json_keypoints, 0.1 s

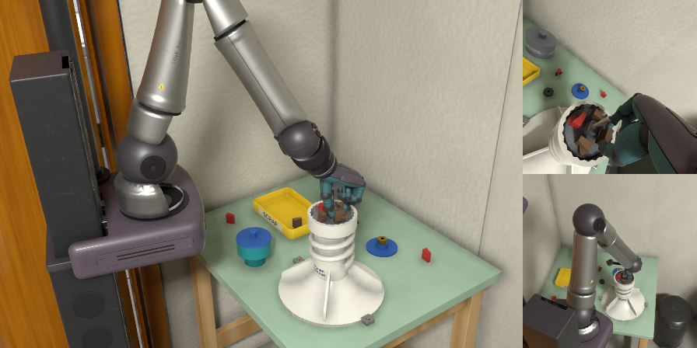R 444 -49 884, 0 0 -100, 96 27 0, 9, tips 15 28 124, 15 62 125, 6 44 67, -9 40 59, -21 40 54. Base. Camera -4 -1044 1577, 24 84 -48, 96 -29 -4
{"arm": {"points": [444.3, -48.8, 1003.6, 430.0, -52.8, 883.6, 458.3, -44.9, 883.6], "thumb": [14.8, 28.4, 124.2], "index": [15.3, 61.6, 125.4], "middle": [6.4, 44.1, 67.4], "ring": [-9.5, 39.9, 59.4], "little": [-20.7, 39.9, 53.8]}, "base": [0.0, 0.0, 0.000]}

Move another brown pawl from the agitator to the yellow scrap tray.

{"arm": {"points": [445.3, -48.3, 1038.0, 435.5, -51.1, 918.0, 454.7, -45.7, 918.0], "thumb": [16.3, 48.4, 118.1], "index": [18.3, 42.0, 118.3], "middle": [6.4, 44.1, 64.4], "ring": [-9.5, 40.9, 57.4], "little": [-20.7, 39.9, 51.8]}, "base": [-0.1, 0.1, 0.000]}
